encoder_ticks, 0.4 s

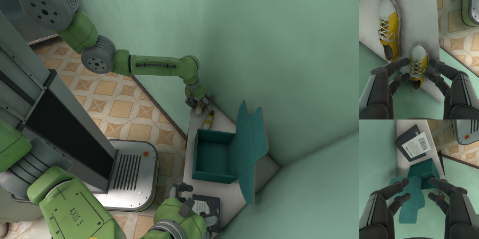R joints 31 -34 48 104 165 137 -38, 409 -228 249, 39 43 -82, -84 52 -13, 39, tips 18 -28 146, 18 28 146, -18 28 146, -18 -28 146. L joints 6 -24 33 78 23 -80 0, 457 236 26, 33 2 -94, -91 28 -31, 40, tips 18 28 146, 18 -28 146, -18 -28 146, -18 28 147. Torso joints 755. Base. Camera 352 -270 701, 1 52 -85, 100 5 4
2400,1664,2600,3234,3924,3605,1611,39,18,-28,146,18,28,146,-18,28,146,-18,-28,146,2119,1775,2419,2938,2315,1142,2053,40,18,28,146,18,-28,146,-18,-28,146,-18,28,147,755,0,0,2048

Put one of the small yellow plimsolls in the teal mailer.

2400,1664,2600,3234,3924,3605,1611,39,18,-28,146,18,27,147,-18,27,147,-18,-27,147,2119,1775,2419,2938,2315,1141,2053,24,18,19,146,18,-20,146,-18,-20,146,-18,19,147,755,0,0,2048
